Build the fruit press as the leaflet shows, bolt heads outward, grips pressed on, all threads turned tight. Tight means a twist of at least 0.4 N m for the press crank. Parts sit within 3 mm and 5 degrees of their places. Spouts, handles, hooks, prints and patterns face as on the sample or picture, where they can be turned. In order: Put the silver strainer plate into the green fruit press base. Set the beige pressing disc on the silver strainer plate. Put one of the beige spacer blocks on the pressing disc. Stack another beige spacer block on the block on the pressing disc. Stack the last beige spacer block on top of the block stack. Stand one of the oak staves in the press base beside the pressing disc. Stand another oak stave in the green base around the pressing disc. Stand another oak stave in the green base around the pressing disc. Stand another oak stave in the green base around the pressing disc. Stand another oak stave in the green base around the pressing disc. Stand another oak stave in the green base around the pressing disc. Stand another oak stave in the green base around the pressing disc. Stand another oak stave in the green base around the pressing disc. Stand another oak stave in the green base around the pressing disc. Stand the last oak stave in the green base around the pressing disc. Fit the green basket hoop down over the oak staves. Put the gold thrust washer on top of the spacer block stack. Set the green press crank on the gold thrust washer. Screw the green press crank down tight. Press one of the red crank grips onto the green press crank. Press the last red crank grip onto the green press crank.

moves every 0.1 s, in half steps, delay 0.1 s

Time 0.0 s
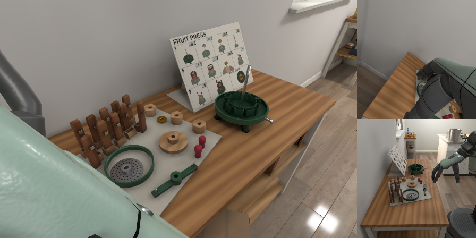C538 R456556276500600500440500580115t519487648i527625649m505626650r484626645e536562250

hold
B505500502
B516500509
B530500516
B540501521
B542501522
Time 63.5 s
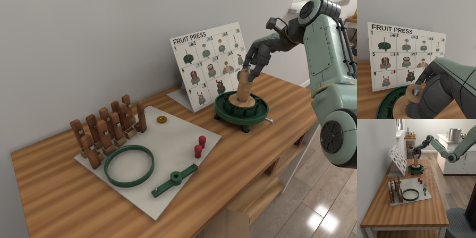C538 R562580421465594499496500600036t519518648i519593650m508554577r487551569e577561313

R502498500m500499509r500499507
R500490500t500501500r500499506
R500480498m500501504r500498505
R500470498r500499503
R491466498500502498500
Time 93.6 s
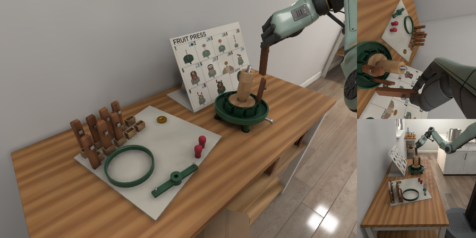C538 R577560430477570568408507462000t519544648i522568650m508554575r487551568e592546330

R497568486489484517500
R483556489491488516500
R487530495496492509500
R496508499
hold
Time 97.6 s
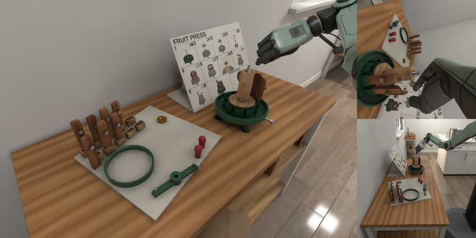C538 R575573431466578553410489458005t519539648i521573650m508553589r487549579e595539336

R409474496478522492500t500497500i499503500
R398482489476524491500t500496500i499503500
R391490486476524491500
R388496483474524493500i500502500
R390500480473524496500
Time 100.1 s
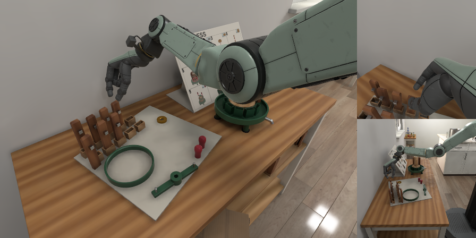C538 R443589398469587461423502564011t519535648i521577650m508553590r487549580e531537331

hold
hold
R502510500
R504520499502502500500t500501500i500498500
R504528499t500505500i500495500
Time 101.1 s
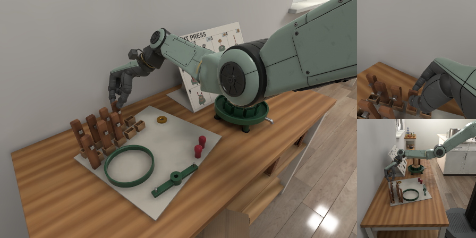C538 R444597398468587462424501565002t520541648i522570650m508553590r487549580e531538330

Rt500500499i500498500
Rt501507498i501492497m500500498r500500498
Rt502514495i503486494m500499496r500500496
Rt502519494i503483493
Rm500500496r500500496
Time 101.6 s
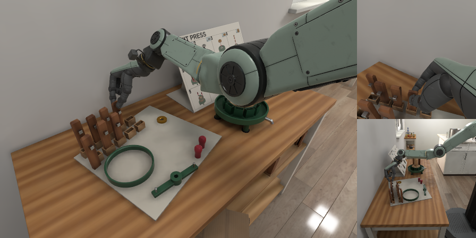C538 R444597398468587462424500565000t520542648i522567650m508552587r487549577e531538330

Rm500500496r500500497
R500498500m500500496r500500497
R500486500m500500496r500501497
R500470500
R500450500m500500496r500501497
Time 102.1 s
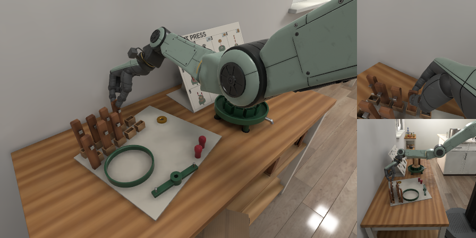C538 R444595398468587462424500565000t519543648i522567650m508552581r487549572e531539330

R504434499
R526430499498500500500m500500497r500501497
R554434497
R581444497496500501500m500501498r500501498
R598452500
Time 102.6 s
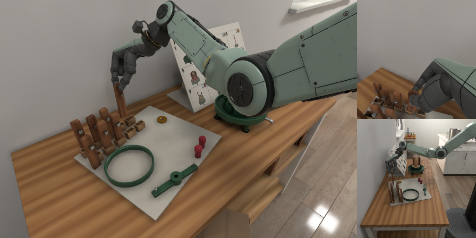C538 R452578398468587462424500565000t519543648i522567650m508552577r487551569e535542328

R605464503496502501500
R607472502
R609480504
R611486505498502498500
R611490505496502499500
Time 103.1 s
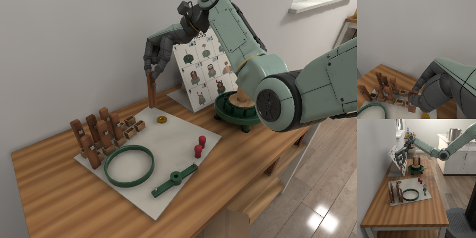C538 R481569398466586462426500567000t519543648i522567650m508553576r487551568e549550326

R611492505496502499500
R612494507
R612496507498500498500
R612498507498502498500
R612500507
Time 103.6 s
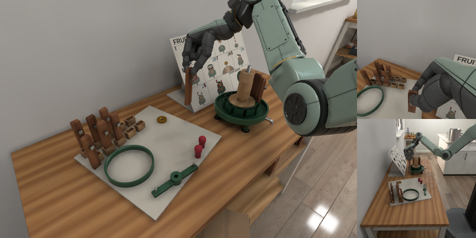C538 R511567399466586461427502569000t519543648i522567650m508553576r487551568e563553325

R612500509500502498500
R611502512
R611504514
R612506516500502498500
R608508518
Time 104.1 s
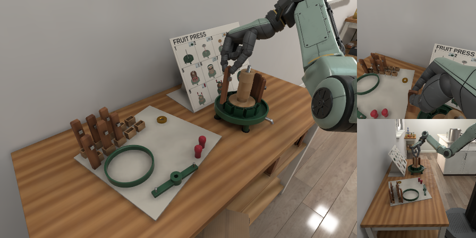C538 R542567402466586462429503570000t519543648i522567650m508553576r487551568e576552326

R606510521502500500500
R599514526502500500500
R590518528502502500500
R572522530
R553522528504500499500
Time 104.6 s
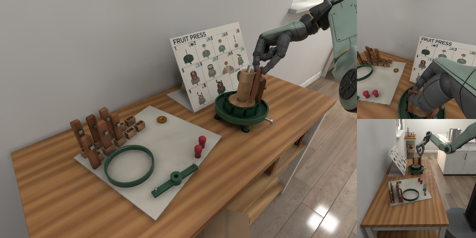C538 R569572409464586463430501571000t519543648i522567650m508553576r487551568e590546331

R528512517
hold
R498500500
hold
R500502500500502498500
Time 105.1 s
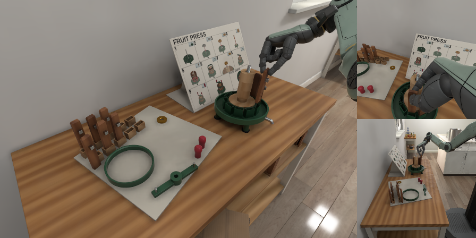C538 R574574412465587465430500571000t519543648i522567650m508553576r487551568e593543333

R500506500497506496500
R498512500497510496500
R498516500
R500516498500502498500
R500518500
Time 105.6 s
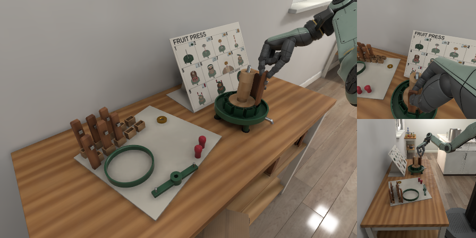C538 R574577412465587465433503575000t519543648i522567650m508553576r487551568e593544332

R500520500t504518494m500501499r500501500
R500524500
R500528500
R500528498
R500526498
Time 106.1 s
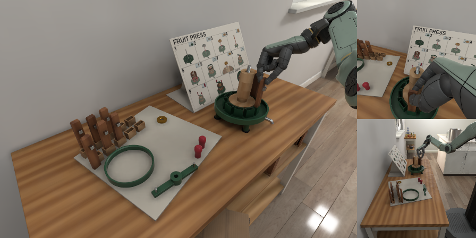C538 R574583412465587465434504575000t520543648i522567650m508554575r487552568e592545331

R500520500
R500512502
R500506500
hold
hold
hold
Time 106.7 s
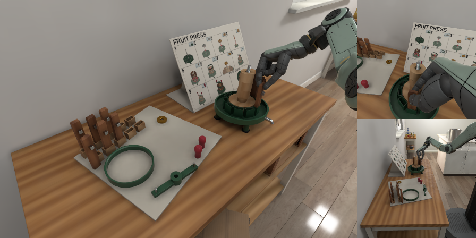C538 R574587412465587465434503575000t520542648i522568650m508554575r487552568e592546331

Rt501509497i501492497
R500500500t499500500i500499500
Rt500499500i500501500
hold
Rt501500500i500501500
Rt501499500i500501500
R500498498t500498500i499502500
R500492498
R500484500i500501500
R500472500i500502500m500499506r500498505
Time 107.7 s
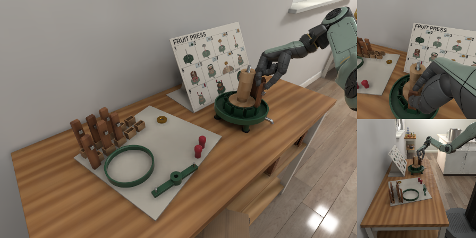C538 R574586412465587465434504575005t520539648i521571650m508554575r487552568e592546331

R499462496i500503500m500499505r500499506
R497460478504494499500m500499509r500499506
R491462457510488498500m499500505r500499506
R464472446514482499500m499501505r500498505
R435482444516476499500m500500503r500498505
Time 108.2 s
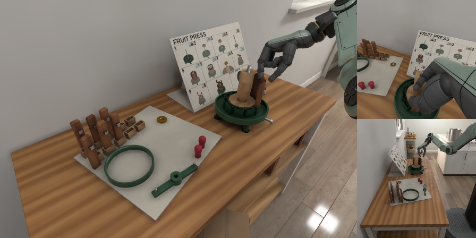C538 R573576406468589468429500571005t520539648i521574650m508553584r487550576e591549328

R414494449518470496500m500500503
R398500452518468496500t500497500i499503500
R393504455516466499500t500494500i499506500m500500502
R395506457516466499500t500492500i499508500m500500502
R395506459514466499500i499506500
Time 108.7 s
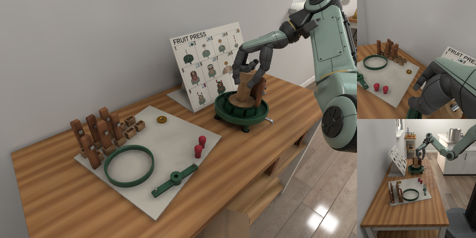C538 R548576393479595477412492547011t520535648i521577650m508553588r487548580e579558319

R394504461514466499500m500499501
R394506461512466500500
R394506461510464500500
R394504461510464500500
R394504461510466500500
